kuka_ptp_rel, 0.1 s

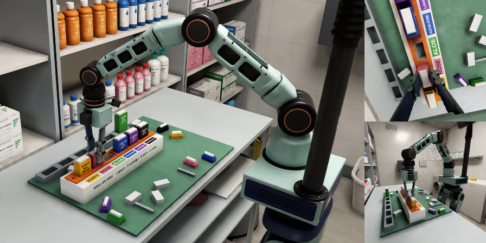R joints -22 48 -1 77 1 55 111, 587 215 111, 1 0 -100, -100 1 -1, 24. Torso joints 434. Base. Camera -249 1133 847, 44 -78 -44, -85 -52 6

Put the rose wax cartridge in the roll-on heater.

PTP_REL {A1 0.01, A2 -0.24, A3 0.00, A4 0.29, A5 0.00, A6 -0.11, A7 -0.02}
GRIP(43.1)
